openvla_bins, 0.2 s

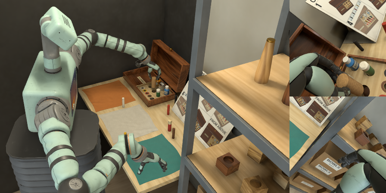R 27 296 1321, -1 81 59, 97 -13 19, 81, tips 13 -10 103, 18 89 104, 3 90 105. L 57 -114 2001, -1 81 59, -100 -2 1, 20, tips 13 -21 104, 18 -55 106, 3 -51 104. Base. Camera 1218, 0 -81 -59

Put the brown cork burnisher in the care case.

128 128 128 128 128 128 255 128 128 128 128 128 128 128 128 128 129 137 135 128 128 128 15 128 128 128 128 128 128 128 128 128 128 128 128
